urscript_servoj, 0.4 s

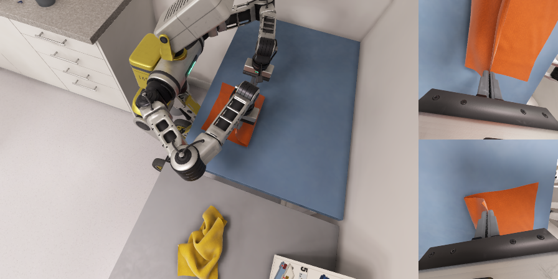R joints 109 41 -89 116 -71 95 -14, 363 -129 948, 1 0 -100, -100 1 -1, 2. L joints 105 33 -85 113 107 -97 -10, 365 91 948, 0 0 -100, -100 2 -1, 2. Torso joints 290. Base. Camera 387 -589 1719, -13 42 -90, 93 35 3
servoj([1.9052, 0.7146, -1.5581, 2.0238, -1.2456, 1.6640, -0.2362]) # right
rq_move(251) # right
servoj([1.8356, 0.5832, -1.4813, 1.9654, 1.8634, -1.6948, -0.1759]) # left
rq_move(251) # left
set_torso([0.290])
set_base([0.000, 0.000, 0.0000])

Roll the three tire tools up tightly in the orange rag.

servoj([1.8429, 0.7443, -1.6333, 2.1357, -1.3369, 1.5671, -0.1766]) # right
rq_move(255) # right
servoj([1.7595, 0.6075, -1.5441, 2.0717, 1.7729, -1.6121, -0.1155]) # left
rq_move(255) # left
set_base([0.000, 0.000, -0.0001])
